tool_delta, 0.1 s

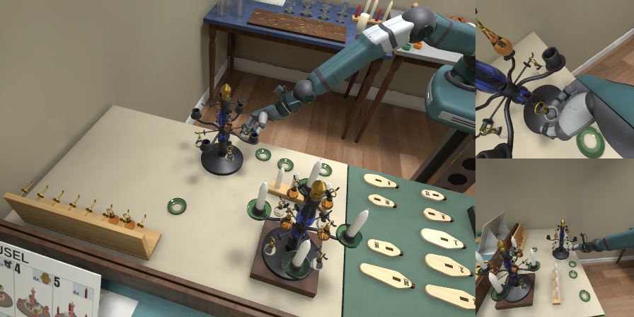R 85 687 738, -51 48 -72, -51 50 70, 23, tips 15 20 124, 15 73 125, 6 43 71. Base. Camera 785, 6 73 68, 100 -8 0

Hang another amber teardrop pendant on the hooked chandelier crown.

R501503497500500500500t500500500i500501500m500500502 B500500500
